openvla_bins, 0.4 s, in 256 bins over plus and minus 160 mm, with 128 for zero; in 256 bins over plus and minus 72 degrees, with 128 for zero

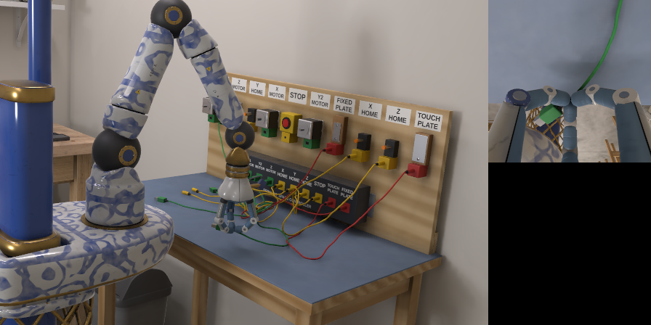R -29 178 1588, -7 97 22, 22 23 -95, 3, tips 0 -8 133, 10 5 130, -7 5 133. Base. Camera 582, 7 -97 -23

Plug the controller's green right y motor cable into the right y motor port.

128 120 126 128 128 128 0 128 129 128 127 128 128 128 128 128 128 128 128
